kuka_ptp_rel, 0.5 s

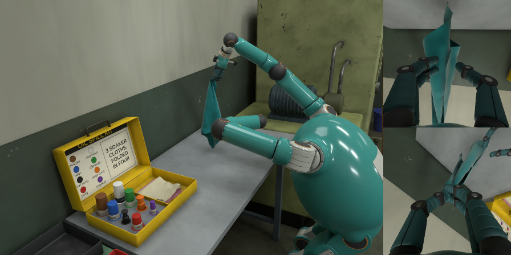R joints 158 35 -83 40 89 -106 -96, 619 -93 1292, 49 -18 -85, -53 72 -45, 0, tips 0 -3 145, 12 2 146, -12 3 147. L joints 126 37 -85 119 28 -95 14, 562 -63 1032, 94 -13 -31, 14 99 0, 31, tips 0 25 145, 12 -23 147, -12 -24 146. Torso joints 384. Base. Camera -148 1312 1643, 52 -77 -37, -84 -53 -6

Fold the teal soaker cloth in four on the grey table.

R: GRIP(0.2)
L: PTP_REL {A1 -0.87, A2 0.53, A3 -0.51, A4 -1.82, A5 -1.11, A6 2.32, A7 -0.80}
L: GRIP(14.5)
L: SET_thumb({thumb_x 0.0, thumb_y -12.3, thumb_z -3.1})
L: SET_index({index_x 0.0, index_y 9.9, index_z -2.1})
L: SET_middle({middle_x 0.0, middle_y 9.0, middle_z -1.9})
